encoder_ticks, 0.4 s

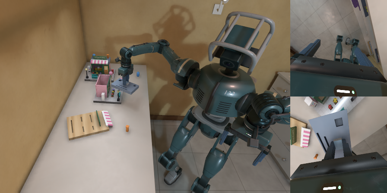R joints 78 121 -74 114 98 -92 70, 207 -552 961, 0 1 -100, -97 -24 0, 23. L joints -26 135 51 113 132 -87 52, 359 211 1110, 0 0 -100, 0 -100 0, 110. Torso joints 344. Base. Camera 898 208 1624, -61 -51 -60, -68 73 7
2934,3427,1204,3350,3167,999,2846,23,1751,3581,2630,3339,3549,1056,2639,110,344,0,0,2048

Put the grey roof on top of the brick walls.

2927,3395,1222,3267,3159,977,2592,15,1751,3581,2630,3339,3549,1056,2639,110,344,0,0,2048
